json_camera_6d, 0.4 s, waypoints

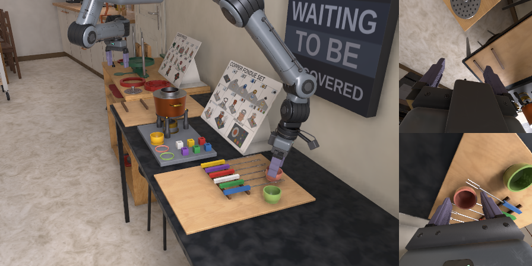R 248 112 1161, -17 86 48, -44 37 -82, 68. L -424 -359 1854, -1 91 41, 90 19 -40, 94. Base. Camera 633, 1 -91 -41
{"right": {"position": [0.248, 0.112, 1.161], "rotation": [0.882, 0.352, -0.313, -0.437, 0.367, -0.821], "gripper": 0.068}, "left": {"position": [-0.424, -0.359, 1.854], "rotation": [0.443, -0.366, 0.819, 0.897, 0.186, -0.402], "gripper": 0.094}, "base": [0.000, 0.000, 0.000]}

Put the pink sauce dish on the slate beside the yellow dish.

{"right": {"position": [0.246, 0.124, 1.167], "rotation": [0.884, 0.344, -0.316, -0.437, 0.371, -0.819], "gripper": 0.046}, "left": {"position": [-0.424, -0.359, 1.854], "rotation": [0.443, -0.365, 0.819, 0.897, 0.186, -0.402], "gripper": 0.094}, "base": [0.000, 0.000, 0.000]}
